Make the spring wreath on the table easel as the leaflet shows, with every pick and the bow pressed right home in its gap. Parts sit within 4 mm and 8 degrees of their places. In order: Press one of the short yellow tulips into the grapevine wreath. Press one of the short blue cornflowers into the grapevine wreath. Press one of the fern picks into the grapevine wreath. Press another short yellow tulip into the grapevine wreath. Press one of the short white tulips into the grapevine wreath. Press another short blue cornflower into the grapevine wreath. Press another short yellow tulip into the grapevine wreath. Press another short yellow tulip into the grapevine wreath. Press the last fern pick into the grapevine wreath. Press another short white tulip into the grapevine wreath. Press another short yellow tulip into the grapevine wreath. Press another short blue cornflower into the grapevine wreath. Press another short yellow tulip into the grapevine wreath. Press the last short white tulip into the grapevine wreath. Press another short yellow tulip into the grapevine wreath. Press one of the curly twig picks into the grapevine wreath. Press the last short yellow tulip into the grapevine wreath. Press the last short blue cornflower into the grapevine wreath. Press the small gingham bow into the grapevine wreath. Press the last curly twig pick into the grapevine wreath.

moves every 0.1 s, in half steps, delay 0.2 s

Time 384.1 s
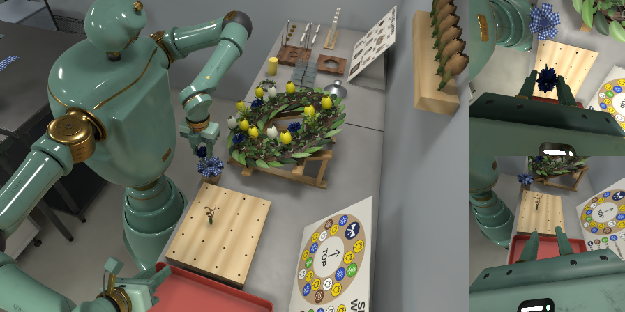C549 R453686320540557572590461481034e368650317 L471692417502600498594498466038e497618483

L553464573498504492500
L553470573498504492500
L553472573500506492500
L555474573500506492497
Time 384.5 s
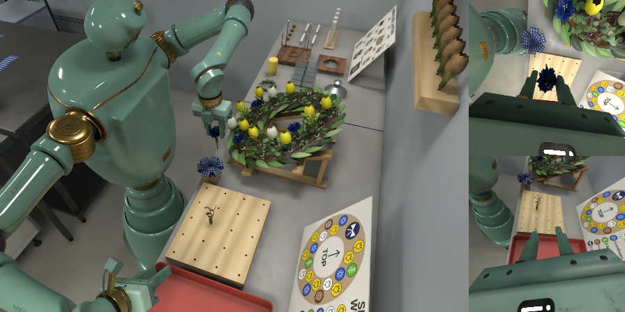C549 R453686320540557572590461481034e368650317 L481683431506600497593493463036e499614501

L557476574500504490500
L557480574498504490500
L555482575498506490500
L553486573500506490500
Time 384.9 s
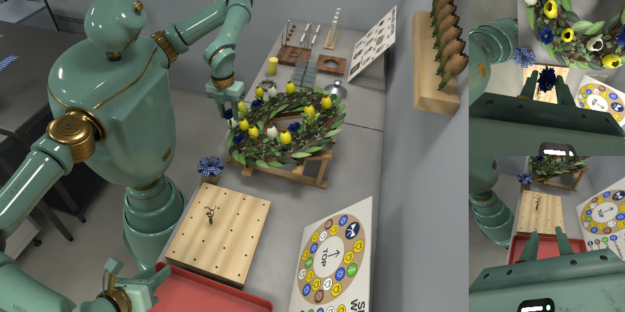C549 R453686320540557572590461481034e368650317 L492677446512599495591487460035e498615519

L555486575500506490497
L557486574498506490500
L557488572498506490500
L557488572500506490500
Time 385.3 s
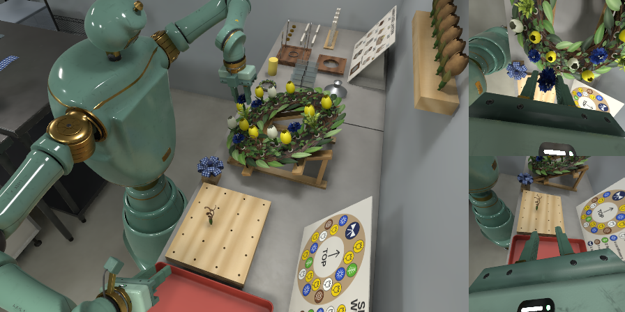C549 R453686320540557572590461481034e368650317 L503674461518598493588480456034e495619537

L557488572500504490500
L559486574498504490500
L560488576498504490500
L560488576498504490500
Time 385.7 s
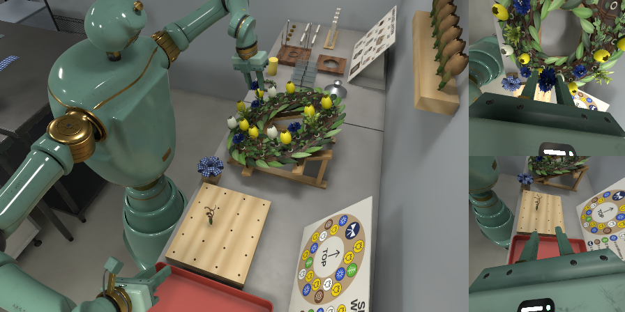C549 R453686320540557572590461481034e368650317 L515671475525596490584474453033e489627552

L558490576498504490500
L557488574498504490500
L557488574500504492500
L557488574501504494500
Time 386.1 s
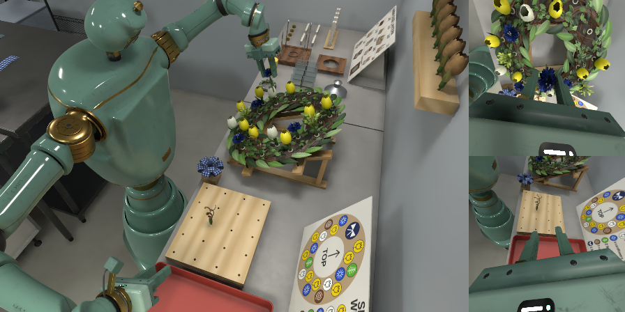C549 R453686320540557572590461481034e368650317 L527668491530594487581467451033e482634562

L559488572499504494500
L559490570499502494500
L562502567499502494500
L565516561
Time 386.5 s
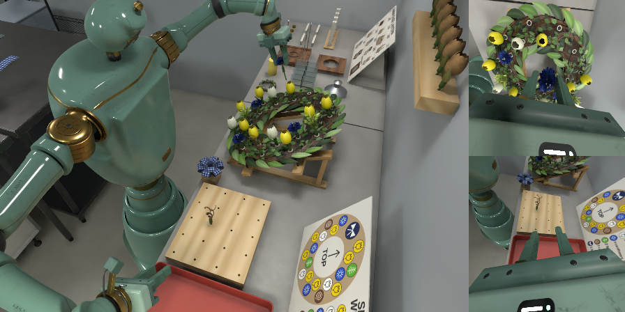C549 R453686320540557572590461481034e368650317 L540666506534593485577463448033e477639567

L562538547
L554556528502500498500
L543562512
L534556497
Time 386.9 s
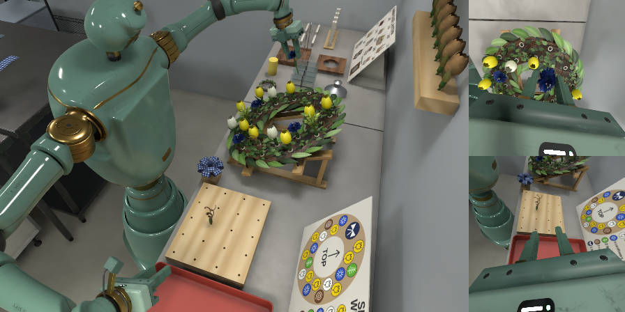C549 R453686320540557572590461481034e368650317 L552669519535592484576462448033e477641568

L525548491500500498500
L520542488
L517538491
L513532491e509500494
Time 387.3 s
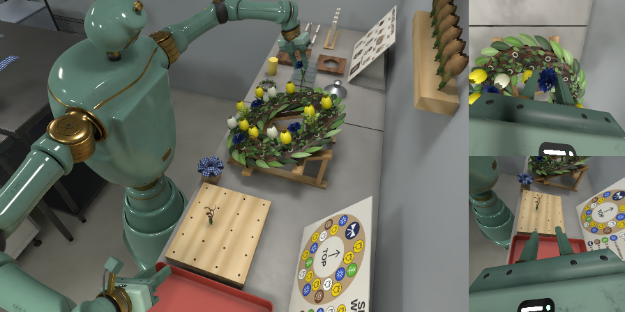C549 R453686320540557572590461481034e368650317 L560681520536592485576461447033e480644566

L509524494
L506514497
L502508500
hold
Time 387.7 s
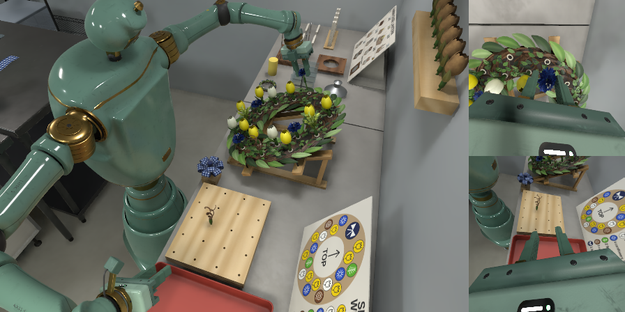C549 R453686320540557572590461481034e368651317 L563688518536592484576461447033e482645564

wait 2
L500500500
L502504502498500498500
L504506501495500497500
L504506501
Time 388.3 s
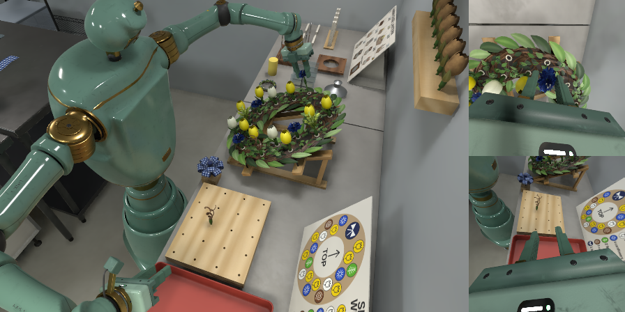C549 R453686320540557572590461481034e368651317 L564689518537592484576461447033e482645564

L504506501498502498500
L502506500
L502508500
L504510499
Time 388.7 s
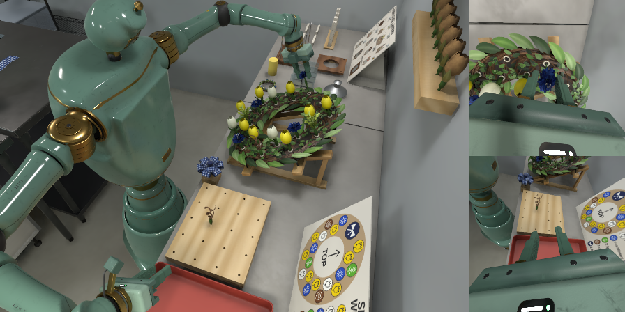C549 R453686320540557572590461481034e368651317 L565691518538591482575459448033e482646565

L504510499
L504510497
L504510497
L502510500
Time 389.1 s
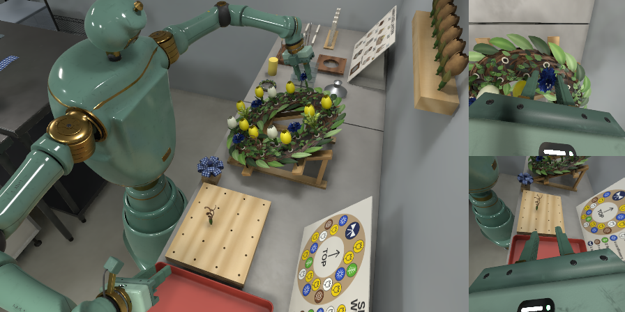C549 R453686320540557572590461481034e368651317 L566693518538591482574458448033e482646564

L502510500
L502510498
L504510497
L506510497
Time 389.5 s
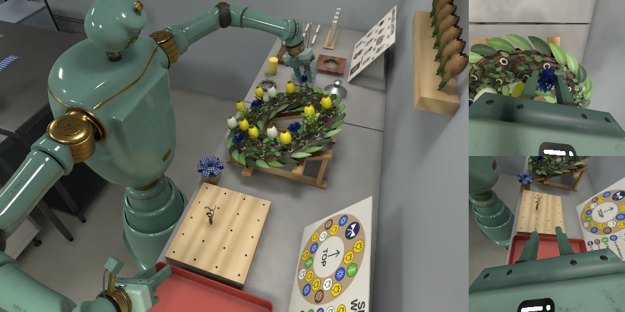C549 R453686320540557572590461481034e368651317 L566695518538591482574458448033e483647564

L506510497
L504510499
L504514499
L506518499
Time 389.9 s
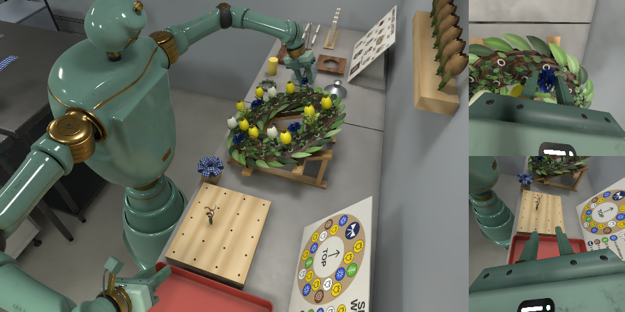C549 R453686320540557572590461481034e368651317 L567697517538591482574458448033e483647563

L506518499
L506518499
L506518499
L508518498
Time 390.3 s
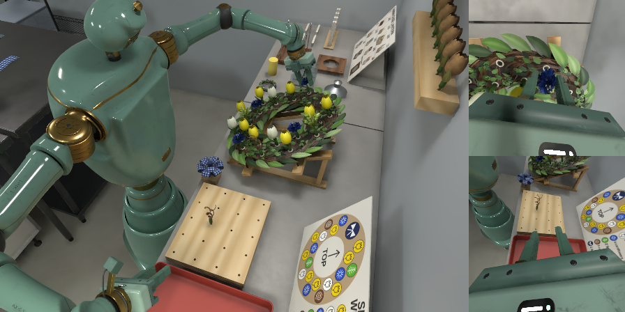C549 R452686320540557572590461481034e368651317 L568699517538591482574458448033e484648562

L506516499
hold
hold
hold
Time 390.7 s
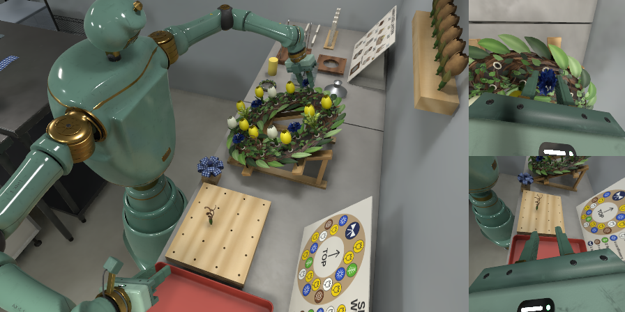C549 R452686320540557572590461481034e368651317 L569701516538591482574458448033e485648562

L502508498500500500497
L504510497
hold
hold
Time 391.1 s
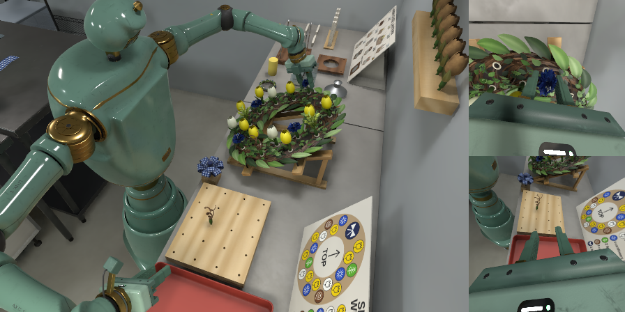C549 R452686320540557572590461481034e368651317 L569701516539590482574458448032e485649562

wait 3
L500504502
L500504502500500502527
hold
hold
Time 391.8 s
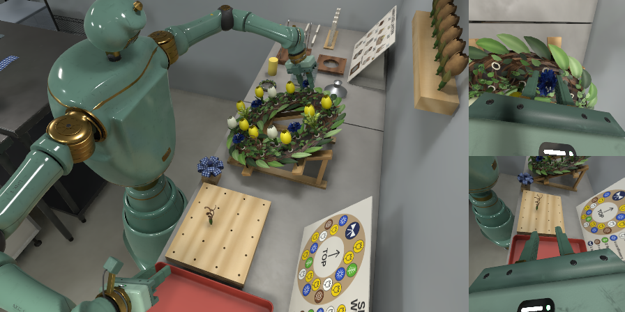C549 R452686320540557572590461481034e368651317 L569702516538590482574458448032e485649561

hold
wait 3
L496492501
L492484502
L489474504
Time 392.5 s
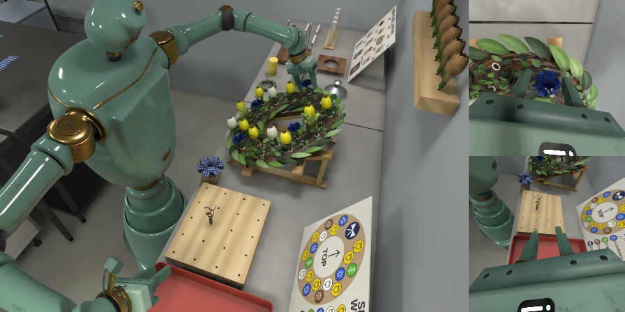C549 R453686320540557572590461481034e368651317 L570702516538591482575459448059e485649561

L485466507
L479454508
L471442510
L460436506
